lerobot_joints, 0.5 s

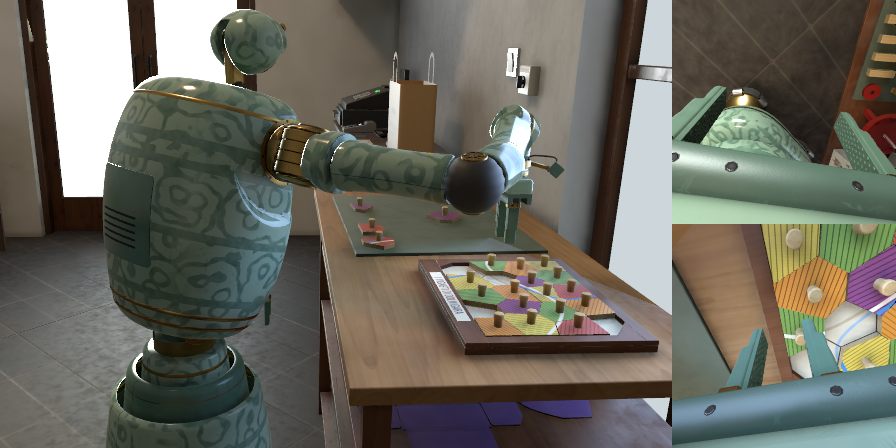R joints 88 84 -61 108 135 -125 107, 457 -461 883, 0 -1 -100, -63 -78 1, 36. L joints 0 -1 3 105 34 -107 71, 348 255 492, -1 0 -100, 65 -76 0, 110. Torso joints 170. Base. Camera -627 -1061 1243, 68 68 -28, 71 -71 2
{"right_j1.pos": 87.9, "right_j2.pos": 83.6, "right_j3.pos": -60.8, "right_j4.pos": 108.2, "right_j5.pos": 135.0, "right_j6.pos": -125.3, "right_j7.pos": 106.9, "right_grip.pos": 33, "left_j1.pos": 0.3, "left_j2.pos": -0.9, "left_j3.pos": 3.3, "left_j4.pos": 104.8, "left_j5.pos": 34.4, "left_j6.pos": -107.3, "left_j7.pos": 71.0, "left_grip.pos": 100, "t1.pos": 169.8, "forward.pos": 0.0, "left.pos": 0.0, "turn_left.pos": 0.0}

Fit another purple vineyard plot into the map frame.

{"right_j1.pos": 97.2, "right_j2.pos": 59.4, "right_j3.pos": -68.3, "right_j4.pos": 99.2, "right_j5.pos": 134.3, "right_j6.pos": -130.9, "right_j7.pos": 128.1, "right_grip.pos": 33, "left_j1.pos": 0.3, "left_j2.pos": -0.9, "left_j3.pos": 3.3, "left_j4.pos": 104.8, "left_j5.pos": 34.5, "left_j6.pos": -107.3, "left_j7.pos": 71.0, "left_grip.pos": 100, "t1.pos": 169.9, "forward.pos": 0.0, "left.pos": 0.0, "turn_left.pos": 0.0}
